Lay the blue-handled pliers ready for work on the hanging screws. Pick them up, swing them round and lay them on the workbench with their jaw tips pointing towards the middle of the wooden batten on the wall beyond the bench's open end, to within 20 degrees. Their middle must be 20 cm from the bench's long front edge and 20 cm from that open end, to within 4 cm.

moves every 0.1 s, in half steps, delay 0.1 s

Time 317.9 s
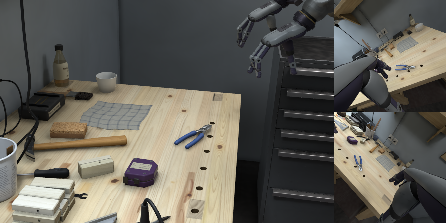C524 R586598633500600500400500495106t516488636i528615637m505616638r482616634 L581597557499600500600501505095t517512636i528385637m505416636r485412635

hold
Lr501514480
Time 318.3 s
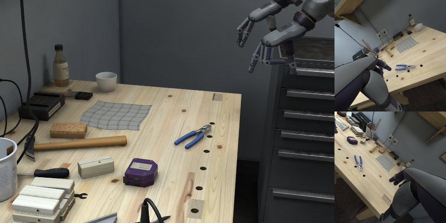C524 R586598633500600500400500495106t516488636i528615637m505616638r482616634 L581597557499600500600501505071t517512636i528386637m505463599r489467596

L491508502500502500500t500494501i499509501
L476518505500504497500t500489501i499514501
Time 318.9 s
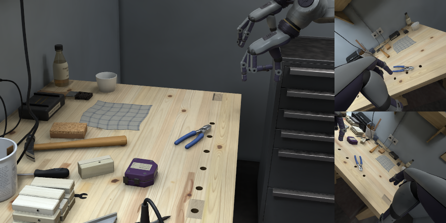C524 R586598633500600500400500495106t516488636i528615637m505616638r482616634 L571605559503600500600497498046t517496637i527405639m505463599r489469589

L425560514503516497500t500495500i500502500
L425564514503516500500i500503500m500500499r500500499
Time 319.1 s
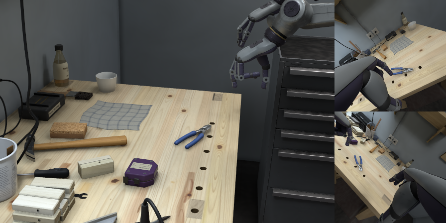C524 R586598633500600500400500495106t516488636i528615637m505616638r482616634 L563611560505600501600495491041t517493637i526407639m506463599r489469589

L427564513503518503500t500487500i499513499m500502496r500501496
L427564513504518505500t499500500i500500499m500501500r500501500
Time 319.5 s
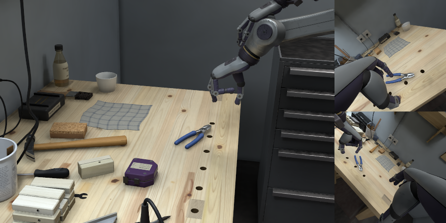C524 R586598633500600500400500495106t516488636i528615637m506616638r482616634 L546627564504600503597496476034t516488637i526411638m506464598r489470588

L432570514501522507500
L438570514499522508500i500499500
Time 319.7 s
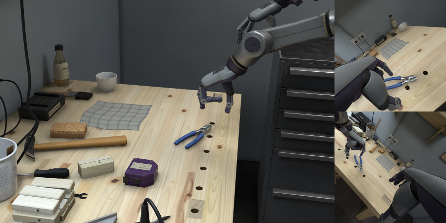C524 R586598633500600500400500495106t516488636i528615637m505616638r482616634 L540633565503600503596498470037t517490637i526409638m505464598r489469588

L445570513498520507500
L458562510498518507500
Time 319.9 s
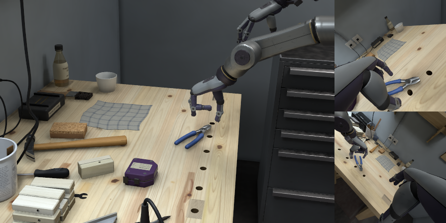C524 R586598633500600500400500495106t516488636i528615637m506616638r482616634 L532642567500600502592500461037t517490637i526408638m506464598r489469588

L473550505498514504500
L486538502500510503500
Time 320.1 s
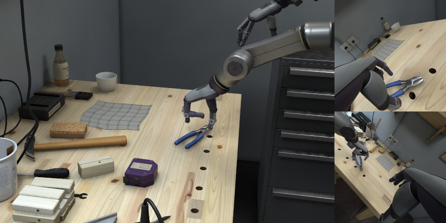C524 R586598633500600500400500495106t516488636i528615637m506616638r482616634 L529647567499600501590502457037t517490637i526408638m505464598r489469588

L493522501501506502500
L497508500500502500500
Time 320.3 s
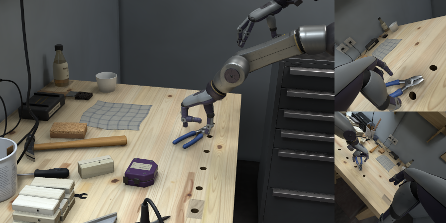C524 R586598633500600500400500495106t516488636i528615637m506616638r482616634 L528651567498600501589502454037t517490637i526408638m506464598r489469588

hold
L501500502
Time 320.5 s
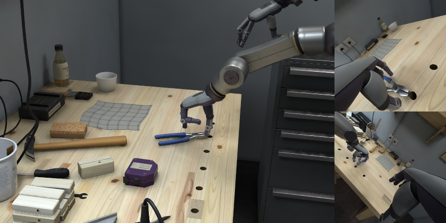C524 R586598633500600500400500495106t516488636i528615637m505616638r482616634 L527651567498600501588502453037t517490637i526408638m505464598r489469588

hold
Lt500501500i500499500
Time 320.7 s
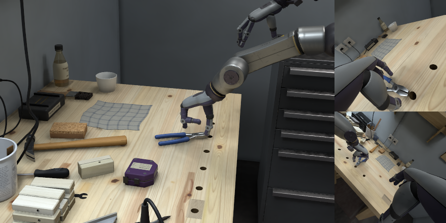C524 R586598633500600500400500495106t516488636i528615637m505616638r482616634 L527651568498600501588502453037t517490637i526408638m506464598r489469588

L500496500500504500500
L499492498500508500500
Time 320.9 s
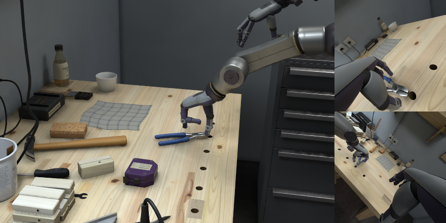C524 R586598633500600500400500495106t516488636i528615637m505616638r482616634 L527651568498600501588502452038t517491637i526408638m506464598r489469588

L496488498500512500500
L494484500500518500500
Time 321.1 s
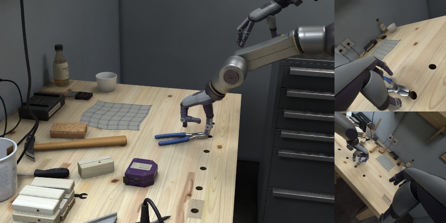C524 R586598633500600500400500495106t516488636i528615637m506616638r482616634 L527650567498600501586502450038t517491637i526407638m505464598r489469588

L490480498500524500500
L483480496500530500500
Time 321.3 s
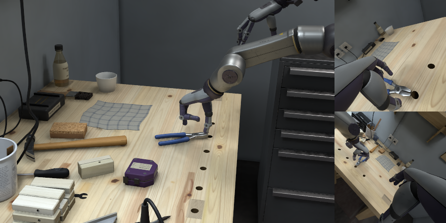C524 R586598633500600500400500495106t516488636i528615637m506616638r482616634 L527648567498600501582502443039t517491637i526407638m505464598r489469588

L476484494502534499500
L474492494502538499500
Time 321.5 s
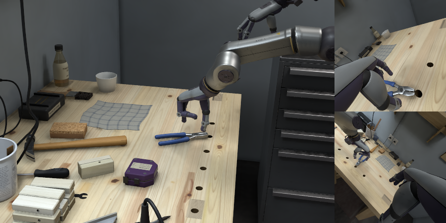C524 R586598633500600500400500495106t516488636i528615637m505616638r482616634 L524646567498600501575502434039t517491637i526407638m505464598r489469588

L472500492500538500500
L472506492500538500500
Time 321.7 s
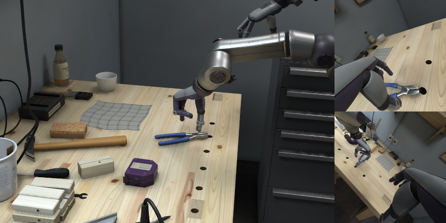C524 R586598633500600500400500495106t516488636i528615637m506616638r482616634 L521645566499600501562502422039t517491637i526407638m505464598r489469588

L475512493501534502500
L479518494501528502500
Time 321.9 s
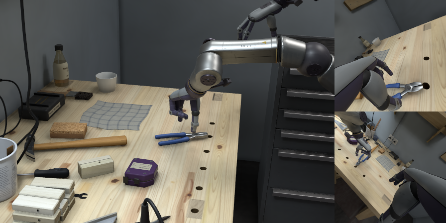C524 R586598633500600500400500495106t516488636i528615637m506616638r482616634 L518647565499600502551502414039t517491637i526407638m505464598r489469588

L486520496500522500500
L493524498499516498500
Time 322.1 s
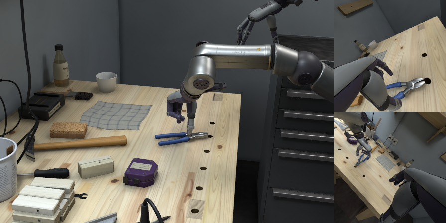C524 R586598633500600500400500495106t516488636i528615637m505616638r482616634 L516649565499600502543502410039t517491637i526407638m506464598r489469588

L497516500500508500500
L497508500
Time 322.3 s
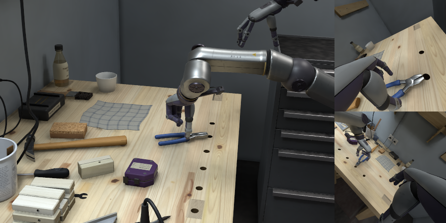C524 R586598633500600500400500495106t516488636i528615637m505616638r482616634 L516651565499600502540502408039t517491637i526407638m505464598r489469588

hold
hold
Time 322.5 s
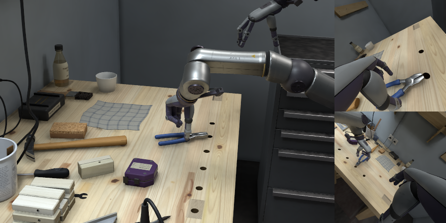C524 R586598633500600500400500495106t516488636i528615637m505616638r482616634 L516651565499600502540502408039t517491637i526407638m506464598r489469588

hold
L500502500
L503508500
L503512500
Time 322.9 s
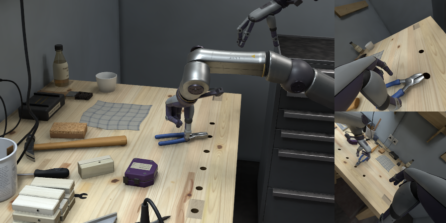C524 R586598633500600500400500495106t516488636i528615637m505616638r482616634 L516651565499600502540502408039t517491637i526407638m506464598r489469588

L500512500
L500512500
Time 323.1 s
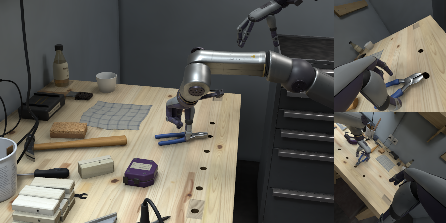C524 R586598633500600500400500495106t516488636i528615637m505616638r482616634 L516652565499600502540502408039t517491637i526407638m506464598r489469588

L500512500
L500510500
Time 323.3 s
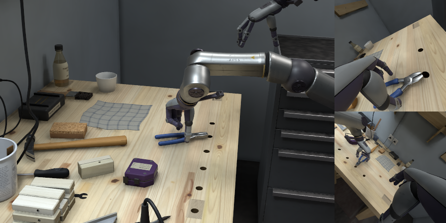C524 R586598633500600500400500495106t516488636i528615637m505616638r482616634 L516654565499600502540502408039t517491637i526407638m506464598r489469588

L500512500
L500512500
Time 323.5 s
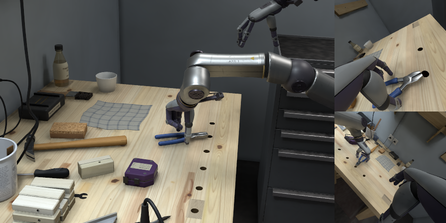C524 R586598633500600500400500495106t516488636i528615637m505616638r482616634 L516655565499600502540502408039t517491637i526407638m505464598r489469588

L500512500
L500500500
